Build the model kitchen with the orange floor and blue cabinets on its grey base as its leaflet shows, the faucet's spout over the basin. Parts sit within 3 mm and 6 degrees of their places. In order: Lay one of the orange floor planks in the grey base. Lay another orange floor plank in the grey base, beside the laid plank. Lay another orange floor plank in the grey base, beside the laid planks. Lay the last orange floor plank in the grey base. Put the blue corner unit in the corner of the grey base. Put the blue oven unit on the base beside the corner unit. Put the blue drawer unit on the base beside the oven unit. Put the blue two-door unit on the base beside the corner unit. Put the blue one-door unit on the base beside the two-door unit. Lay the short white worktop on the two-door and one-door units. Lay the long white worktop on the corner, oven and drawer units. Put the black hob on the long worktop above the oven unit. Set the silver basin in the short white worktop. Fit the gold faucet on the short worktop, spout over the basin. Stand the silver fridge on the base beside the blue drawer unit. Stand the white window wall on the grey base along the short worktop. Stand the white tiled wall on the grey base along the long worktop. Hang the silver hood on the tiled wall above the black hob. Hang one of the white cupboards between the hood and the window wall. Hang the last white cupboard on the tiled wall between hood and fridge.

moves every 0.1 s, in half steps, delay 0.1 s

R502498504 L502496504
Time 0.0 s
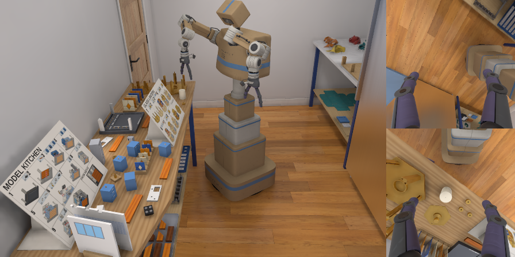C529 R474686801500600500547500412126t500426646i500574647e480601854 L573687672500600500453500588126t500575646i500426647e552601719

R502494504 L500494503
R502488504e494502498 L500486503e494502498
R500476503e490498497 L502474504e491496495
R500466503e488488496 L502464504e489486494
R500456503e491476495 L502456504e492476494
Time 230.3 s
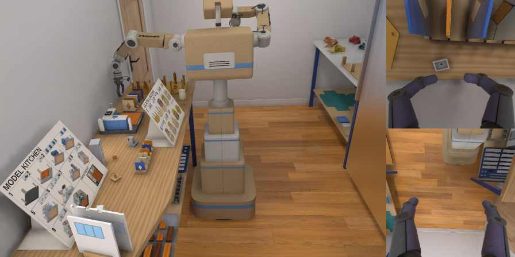C529 R572665851500600500400500509126t500426646i500574647e615588821 L350717799500600499498499400047t500532630i500469630e392611778

L507518511502486501500
L506502499500496500500
L505496497
hold
hold
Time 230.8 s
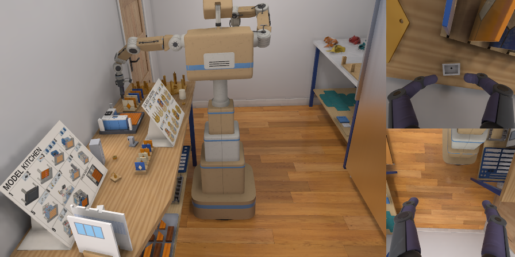C529 R572665851500600500400500509126t500426646i500574647e615588821 L351722804500600500512500401047t500532630i500469630e392620779

hold
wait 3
L508492493
hold
hold
hold
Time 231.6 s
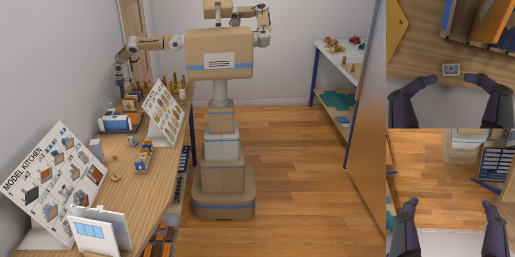C529 R572665851500600500400500509126t500426646i500574647e615588821 L351722804500600500512500401047t500532630i500469630e392618779

hold
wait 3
L503516493
L503534493
L503534493
L504524495
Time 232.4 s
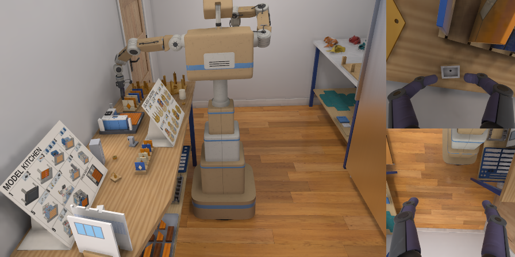C529 R572665851500600500400500509126t500426646i500574647e615588821 L351725803500600500512500401047t500532630i500469630e392623779

L505510494
hold
hold
Lt500495500i500506500
Lt500489500i500512500
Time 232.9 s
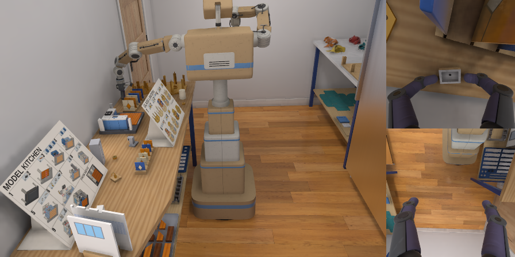C529 R572665851500600500400500509126t500426646i500574647e615588821 L351729803500600500512500401047t500532630i500469630e393628780

L505496497t500493500
Lt500496500i500505500
Lt500500499i500503499
Lt500498498i500505497
hold
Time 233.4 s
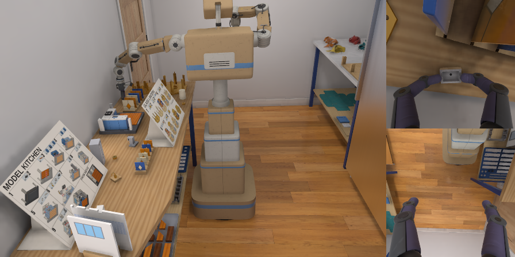C529 R572665851500600500400500509126t500426646i500574647e615588821 L351729803500600500512500401034t500526630i500476631e393628780

Lt500496498i500505498
hold
Lt500495499i500507498
hold
Lt500494498i500509497
hold
Lt500493497i500511496
hold
L504494495
L504484495502500501500
L504474495502504501500
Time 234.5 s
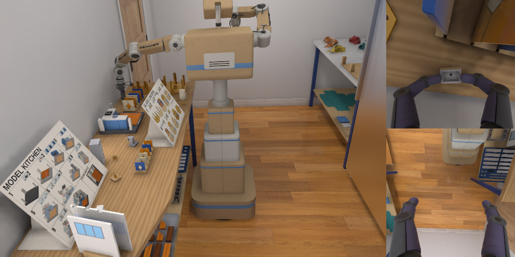C529 R572665851500600500400500509126t500426646i500574647e615588821 L351729803500600500512500401034t500526630i500476630e393628780

L504466498500522500500
L503464503500540500500
L499470507502546501500
L500476510502542501500
L503484505500526500500
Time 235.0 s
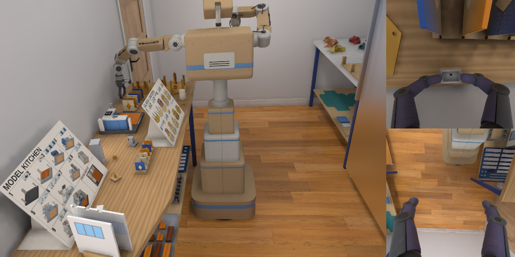C529 R572665851500600500400500509126t500426646i500574647e615588821 L350722805499600500485500401033t500526630i500476631e392621779

hold
hold
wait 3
L507496495
hold
hold
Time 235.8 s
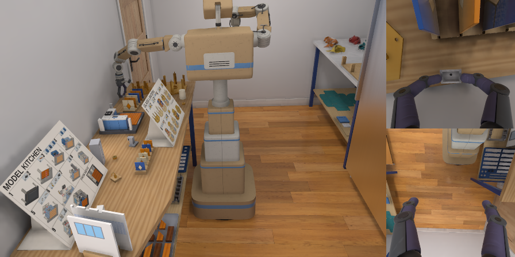C529 R572665851500600500400500509126t500426646i500574647e615588821 L350721806500600500478500403033t500526630i500476631e392623780

hold
R503494497 L505492494
R503484497e494488501 L505482494e500492500
R503470497e493472502 L505468494e500478500
R503456497e494460501 L505454494e500464500
R503448497e493454499 L507442495e500450500
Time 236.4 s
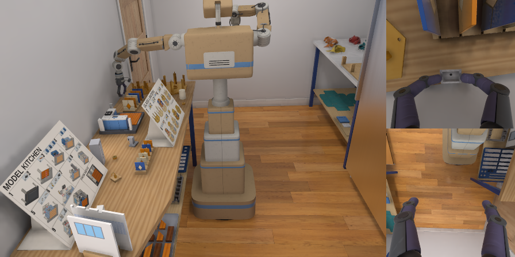C529 R572662851500600500400500509126t500426646i500574647e615585821 L350719806500600500477500403033t500526630i500476631e392620780

R503444497e491450498 L507440495e500448500
R503446497e493450499 L507442495e500450500
R503452497e493454502 L508450493e500458500
R503452497e493454502 L505450494e500458500
R503452497e493454502 L507450495e500458500
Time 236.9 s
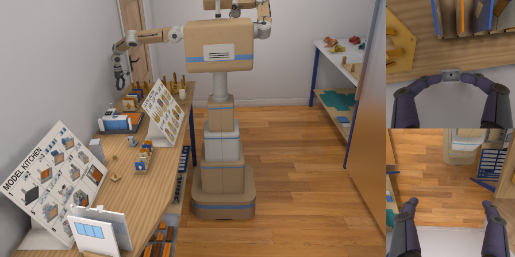C529 R572649851500600500400500509126t500426646i500574647e615572821 L350705806500600500478500403033t500526630i500476631e392607780

R501450496e493454499 L508446493e500456500
R501450496e492454501 L508448493e500456500
R503450497e492454501 L505448494e500458500
R503458497e493458502 L506454492e500464500
R503470497e495466503 L506466492e502476501
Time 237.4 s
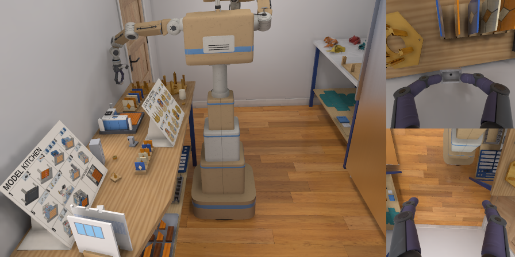C529 R572636851500600500400500509126t500426646i500574647e615560821 L350693806500600500478500403033t500526630i500476631e392595780

R503484497 Le502490501
hold
hold
L507492495
hold
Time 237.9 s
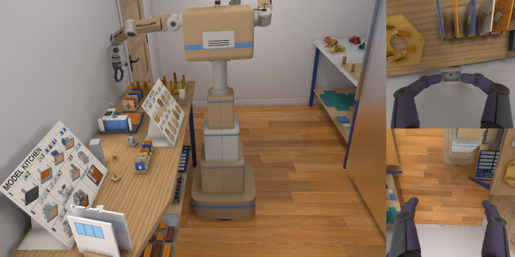C529 R572633852500600500400500509126t500426646i500574647e615555821 L350689806500600500478500403033t500526630i500476631e392592780

hold
B497500500
B491500500
B484500500
B476500500
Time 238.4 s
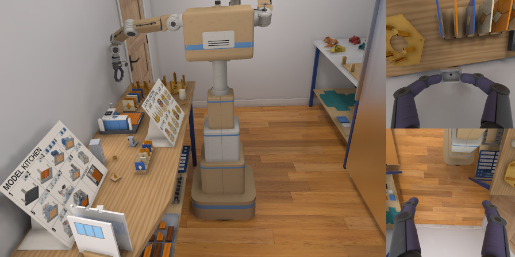C529 R572633851500600499400500509126t500426646i500574647e615555819 L350689805500600500478500403033t500526630i500476631e392591778

B469500500
B462500500
B455501501
B448501501
B442500500
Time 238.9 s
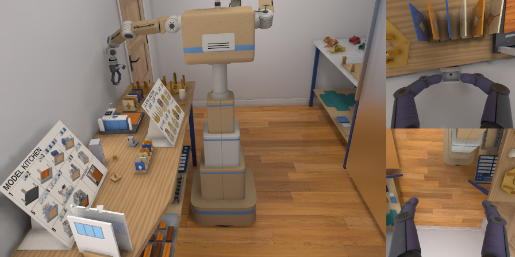C529 R570632833500600500400500509126t500426646i500574647e613555802 L348689787500600500478500403033t500526630i500476631e390591761

B438500500
B435500501
B430501501
B427501500
B427500500
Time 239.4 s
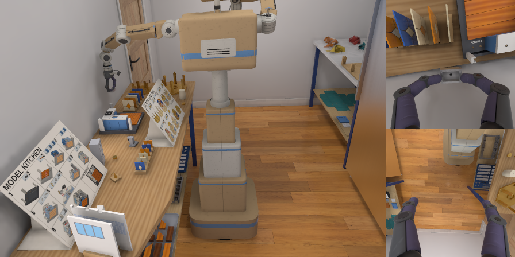C529 R567632801500600500400500509126t500426646i500574647e610555770 L345689754500600500478500402033t500526630i500476631e387591728

L507496495 B424500501
B423501501
B426501500
B427500500
B429500501
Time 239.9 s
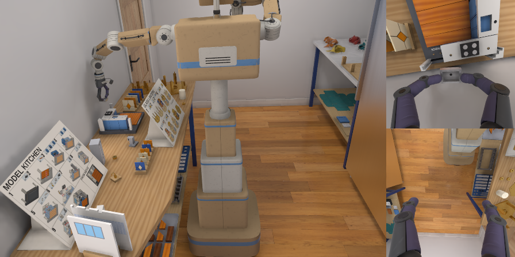C529 R563632761500600500400500509126t500426646i500574647e606555731 L341689715500600500478500402033t500526630i500476631e383591689

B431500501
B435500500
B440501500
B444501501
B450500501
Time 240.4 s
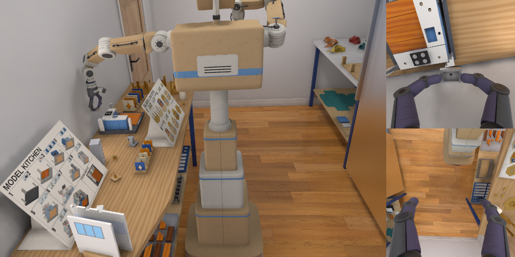C529 R560632727500600500400500508126t500426646i500574647e603555697 L338689680500600500478500402033t500526630i500476631e380591655

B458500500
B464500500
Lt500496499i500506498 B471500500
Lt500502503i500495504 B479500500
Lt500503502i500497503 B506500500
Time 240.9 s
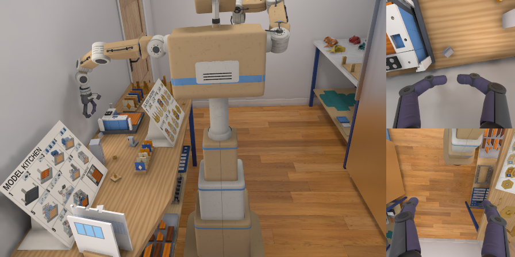C529 R558632706500600500400500508126t500426646i500574647e601555676 L336689659500600500478500402016t500519627i500487627e378591633

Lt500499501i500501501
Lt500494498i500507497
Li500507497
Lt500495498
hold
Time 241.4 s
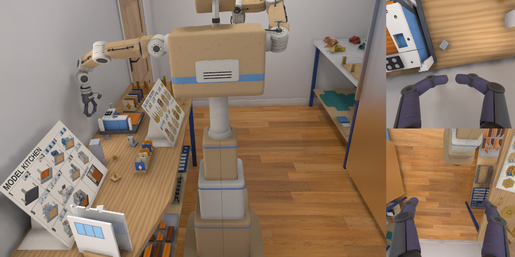C529 R558633710500600499400500508126t500426646i500574647e601555677 L337689663500600500478499402010t500516628i500489627e379591635

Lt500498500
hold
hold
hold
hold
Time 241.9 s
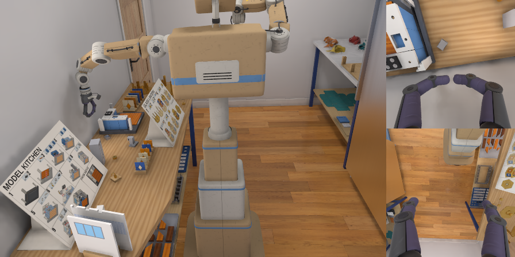C529 R558632708500600500400500508126t500426646i500574647e601555677 L336689661500600500478500402005t500513627i500491626e379591635

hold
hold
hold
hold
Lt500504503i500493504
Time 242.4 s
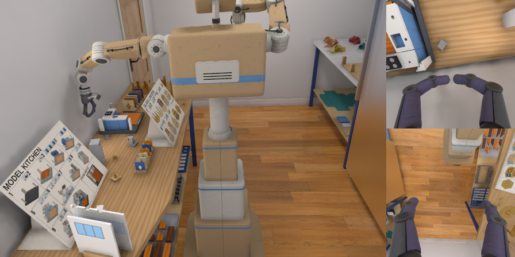C529 R558632707500600500400500508126t500426646i500574647e601555677 L336689660500600500478500402005t500513627i500491626e379591635

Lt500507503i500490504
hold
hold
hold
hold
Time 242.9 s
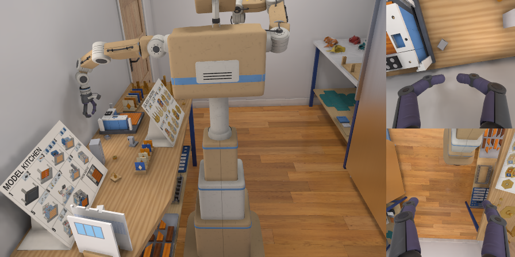C529 R558632707500600500400500508126t500426646i500574647e601555677 L336689660500600500478500402021t500519630i500482630e379591635

Lt500504505i500495505
Lt500518513i500481514
Lt500534517i500461517
Lt500545510i500457511
Lt500536502i500464502
Lt500520498
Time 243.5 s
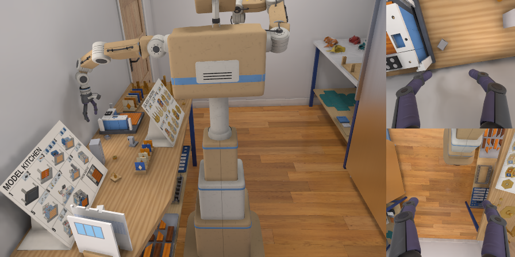C529 R558632708500600500400500508126t500426646i500574647e601555677 L336689660500600500478500402091t500554648i500446648e379591635

Lt500508498
hold
Lt500501500i500501500
L495496496502502507500t500486501i500512500
L508500496505508509500t500485500
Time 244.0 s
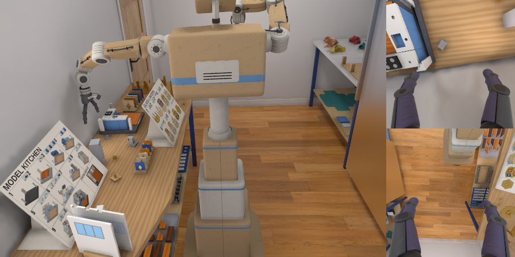C529 R558632708500600500400500508126t500426646i500574647e601555677 L336689660500600500478500402126t500575646i500427647e379591635

L521506493508512512500i500511500e498426496
L533510491512514514500t500494499i500510499
L525510494513516518500t500495500i500511500
L524514496515518523500t500495500i500511500
L522516498517520524500t500494500i500512500
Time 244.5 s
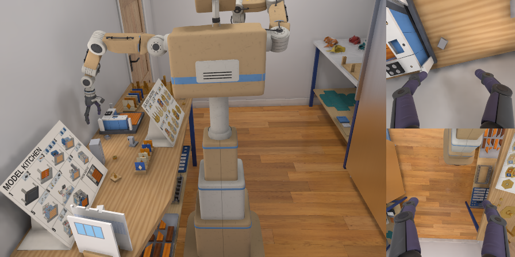C529 R558632708500600500400500508126t500426646i500574647e601555678 L339692660488599507468503405095t500557646i500446647e379578634

L525518497518520525500t500493500i500512500
L527516496519522528500t500492500i500512500
L527518496519524528500t500492500i500512500
L527520496519524528500t500492500i500505500
L527520496519524528500t500492500i500505500
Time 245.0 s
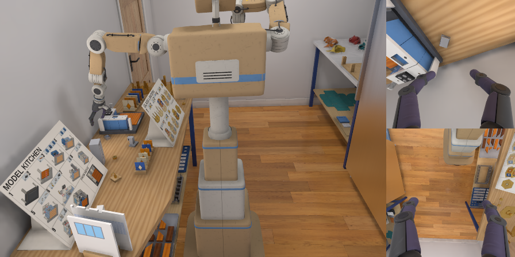C529 R558632708500600500400500508126t500426646i500574647e601555678 L344697661469591526449507414067t500546646i500463647e378577632

L525520497519522528500t500491500i500504500
L522520498517522527500t500499500i500504499
L522518498517520527500t500499500i500502500
L521516496516518525500t500495500
L519514495515518523500t500495500
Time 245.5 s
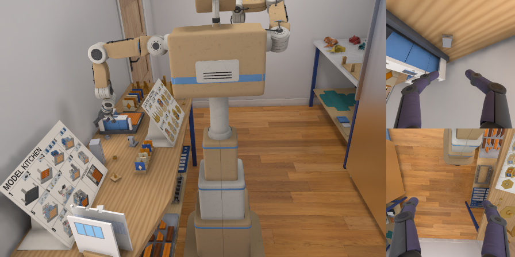C529 R558632708500600500400500508126t500426646i500574647e601555678 L350702661456577546432505427053t500538646i500469646e378591629

L517512495513516518500t500495500
L513508497509512515500i500505499
L508504499505506509500i500501500
Li500499500
hold
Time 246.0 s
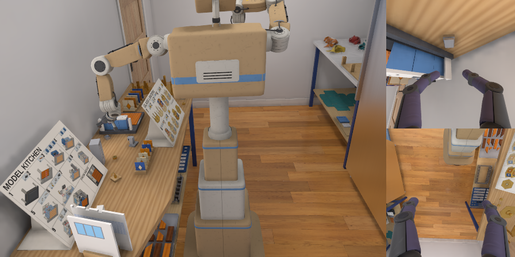C529 R558632707500600500400500508126t500426646i500574647e601555678 L353705661451566557424500435044t500532646i500471646e380604624

hold
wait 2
L500498500
L499498502
hold
hold
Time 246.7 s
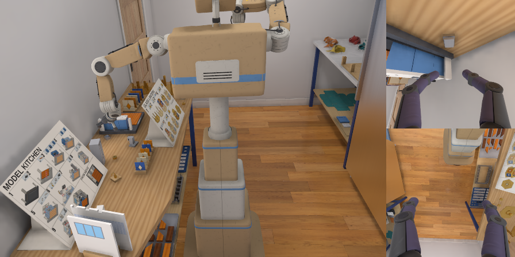C529 R558632708500600500400500508126t500426646i500574647e601555678 L353705662451566558424500435046t500532646i500469647e380604624

hold
R503502497e494506501 L503500497e500506500
R503514497e494518501 L503512497e500518497
R503530497e494534501 L503530497e501534493
R503544497e496546502 L503544497e502546488
R503552497e497550503 L501550498e503554487
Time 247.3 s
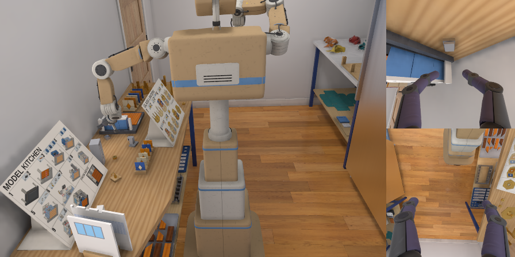C529 R558636708500600500400500508126t500426646i500574647e601558678 L353709662451566558424500435047t500532646i500469647e380608623

R503544497e496544502 L501542498e502546491
R503538497e497540500 L503536497e499542494
R503532497e496538499 L503530497e498536496
R503518497e494528498 L501518498e497524497
hold
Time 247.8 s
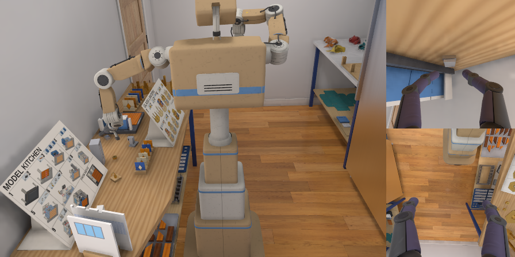C529 R558648708500600500400500508126t500426646i500574647e601570678 L352721661451566557424500435047t500532646i500469647e380619621

hold
hold
hold
hold
L501502498
L502508501
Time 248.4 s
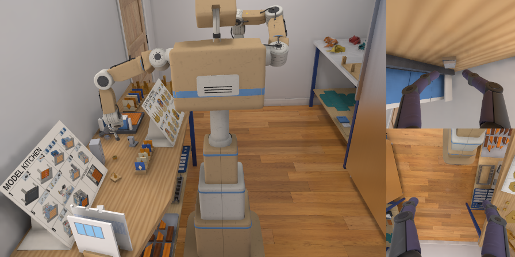C529 R558648708500600500400500508126t500426646i500574647e601571678 L352722662451566558424500435047t500532646i500469647e380621621

L502514501
L500516500
L500518500
L500516503
L500514503
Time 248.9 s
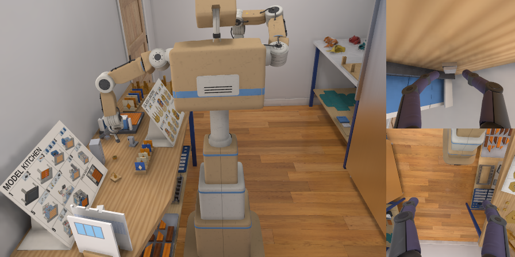C529 R558648708500600500400500508126t500426646i500574647e601572678 L352726662451565558424500435047t500532646i500469647e381625619

L500510500
L501504498
L501500498
Lt500494500i500506500
Lt500488500i500512500
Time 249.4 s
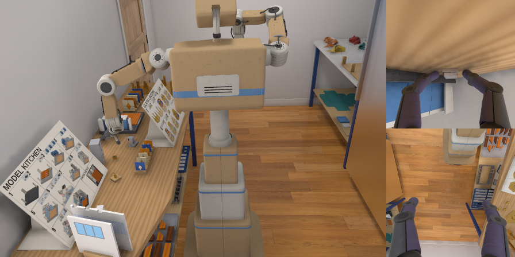C529 R558648708500600500400500508126t500426646i500574647e601572678 L352728663451565558424500435046t500532646i500469646e382627618

Lt500488500
Lt500489500i500512500
Lt500493498i500509498
Lt500488495i500517493
Lt500483492i500524489
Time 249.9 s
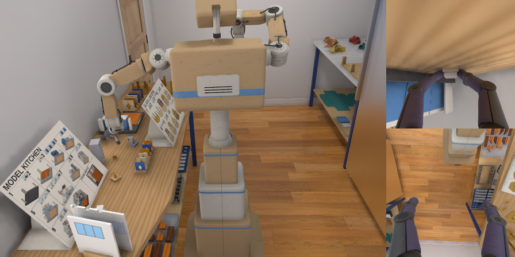C529 R558648707500600500400500508126t500426646i500574647e601572678 L352728663451565558424500435026t500521647i500479647e382627618

Lt500484493i500522490
Lt500483494i500523491
hold
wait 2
L503488497
L504476495500502500500
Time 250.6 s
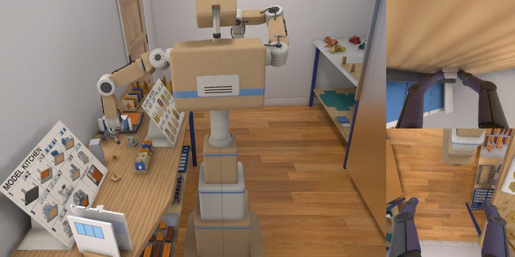C529 R558649708500600500400500508126t500426646i500574647e601572678 L352728663451565558424500435023t500520646i500481646e382627618

L504472495497506503500
L503472497494512511500t500488496i500518493
L503474497488520521500t500490496i500516494
L502476494483528530500t500495498i500509497
L502478494480532538500
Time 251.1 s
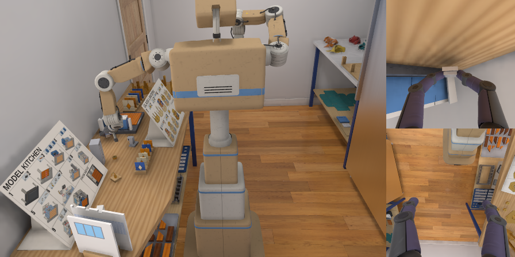C529 R558648708500600500400500508126t500426646i500574647e601572678 L352722663451564559418488444020t500519645i500482646e381622620

L502478494478536544500t500494498
L503480493474540548500t500492497i500511496
L503482493471542551500t500490496i500513495
L503484493468542556500t500488496i500516494
L503486493467542561500t500487495i500518493
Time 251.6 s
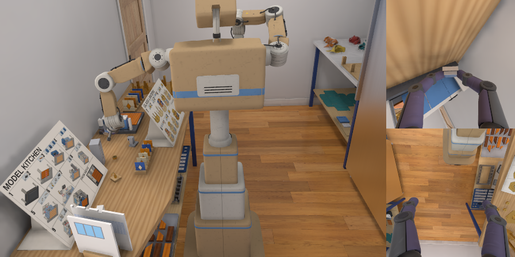C529 R558648708500600500400500508126t500426646i500574647e601572678 L352718661447557562419444482021t500519645i500481646e381623619

L503488493465542559500t500485495i500521492
L503488493463544562500t500485494i500522491
L502490491461542564500
L502492491460540568500
L503494493460538568500
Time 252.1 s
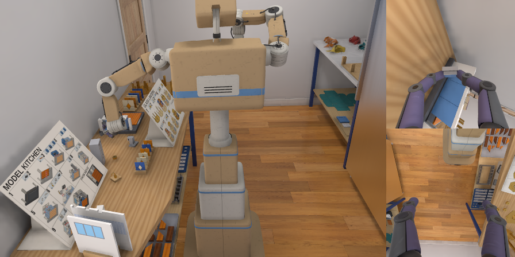C529 R558648708500600500400500508126t500426646i500574647e601572678 L352715660442548566463413531020t500518645i500481646e383629616

L505496491459536567500e518532478
L503498493459534567500e521532468
L503500493459532567500e524532460
L503502493457530566500e528534459
L503502490459526564500e530534463
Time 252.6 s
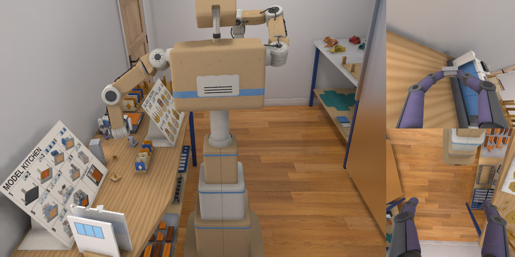C529 R558649708500600500400500508126t500426646i500574647e601572678 L352715659437537568528429564020t500518645i500481646e388637610

L502504491461524561500e532534469
L503508493465522556500e532536482
L502510494467518551500e529534493
L504510495468514546500
L502512494473512540500
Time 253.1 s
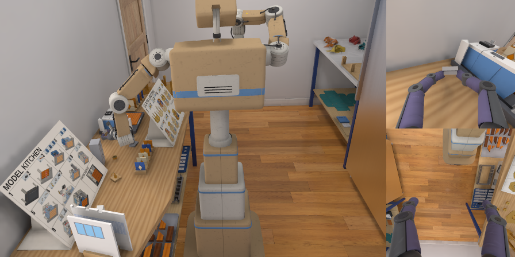C529 R558649708500600500400500508126t500426646i500574647e601572678 L352718657434528570566477571020t500518645i500481646e396646603

L502516494479510532500e525534520
L503520497487506520500t500488496i500519493e522532523
L503520500t500490497i500516494
L503514497t500495498i500509497
hold
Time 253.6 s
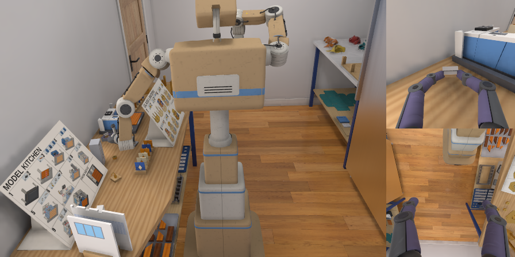C529 R558649708500600500400500508126t500426646i500574647e601572678 L353723657433524570573500569021t500519646i500481646e402654606

Lt500494498
hold
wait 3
L501500498
L501504498
L501506498
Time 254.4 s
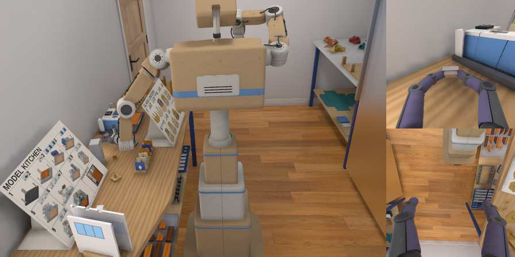C529 R558648708500600500400500508126t500426646i500574647e601572678 L352724657433525570573500569022t500520646i500481646e403654606

L503508497
L503506497
L501504498
L501502498
Lt500495499i500507498
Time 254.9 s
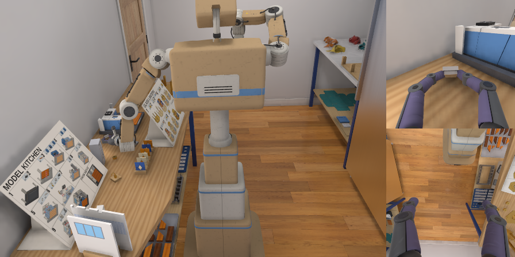C529 R558649708500600500400500508126t500426646i500574647e601572678 L352726657433525570573500569022t500520646i500481646e406657606

Lt500498499i500502499
Lt500501500i500499500
Lt500503500i500497500
Lt500505500i500495500
Lt500510500i500490500
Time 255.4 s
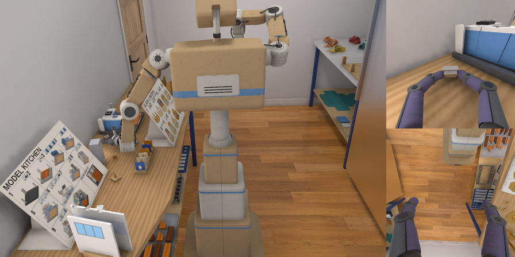C529 R558649708500600500400500508126t500426646i500574647e601572678 L352726657433525570573500569024t500521646i500480646e406657606

Lt500508500
hold
Lt500501500i500498500
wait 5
Lt500502501i500498501
Lt500513503i500487503
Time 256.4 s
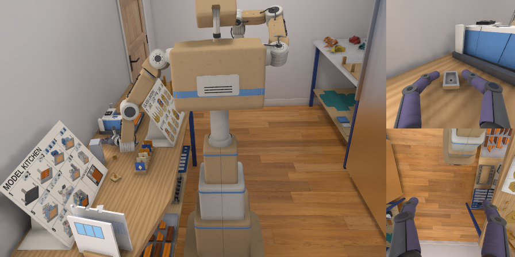C529 R558649708500600500400500508126t500426646i500574647e601572678 L352726657433525570573500569044t500531646i500470646e406657606

Lt500527503i500472503
Lt500533500i500463500
Lt500528498i500468497
hold
Lt500510498i500492498
